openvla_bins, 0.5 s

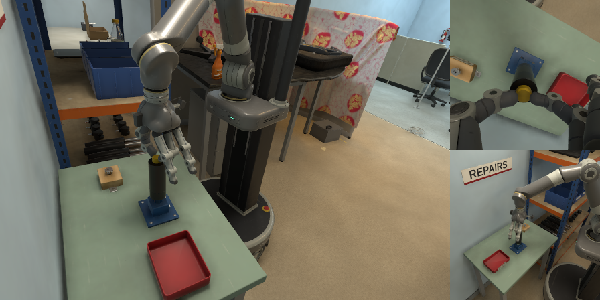R -191 21 739, -12 84 53, 78 41 -47, 17, tips 0 -23 159, 30 107 171, 0 17 161, -30 98 175. Camera 639, 12 -84 -53

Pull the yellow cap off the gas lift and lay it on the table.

128 125 126 128 128 128 4 128 125 130 128 124 130 128 132 131 128 126 129
